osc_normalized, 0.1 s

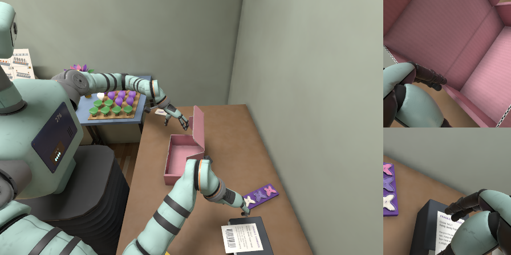R 608 -174 151, 5 13 -99, 90 -43 -1, 75, tips 13 -5 105, 18 83 106, 3 83 106. L 442 228 136, -1 -1 -100, -94 34 0, 81, tips 13 11 103, 18 -89 104, 4 -90 105. Base. Camera 477 -419 725, 4 73 -68, 100 -7 -1

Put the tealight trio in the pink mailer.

[-0.002, -0.002, 0.001, 0.000, 0.000, 0.000, -0.86, 0.000, 0.000, 0.000, 0.000, 0.000, 0.000, 0.000, 0.000, 0.000, -0.003, -0.002, 0.002, 0.000, 0.000, 0.000, -0.99, 0.000, 0.000, 0.000, 0.000, 0.000, 0.000, 0.000, 0.000, 0.000, 0.000, 0.000, 0.000]
